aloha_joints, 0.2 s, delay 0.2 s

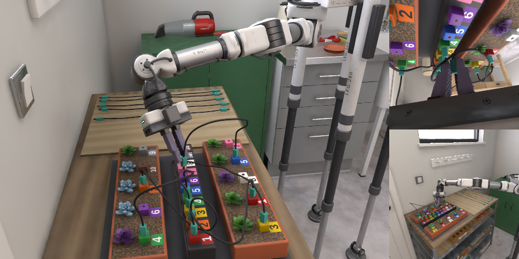R joints -41 102 114 44 101 93 75, 851 382 149, -17 59 -79, -96 -26 1, 11. Torso joints 677. Base. Camera 1076 1047 609, -32 -81 -48, -93 37 -1
[-0.712, 1.776, 1.995, 0.760, 1.762, 1.620, 1.305, 0.10, 0.677, 0.000, 0.000, 0.000]

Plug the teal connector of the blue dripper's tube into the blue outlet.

[-0.702, 1.737, 2.030, 0.763, 1.800, 1.591, 1.265, 0.00, 0.677, 0.000, 0.000, 0.000]
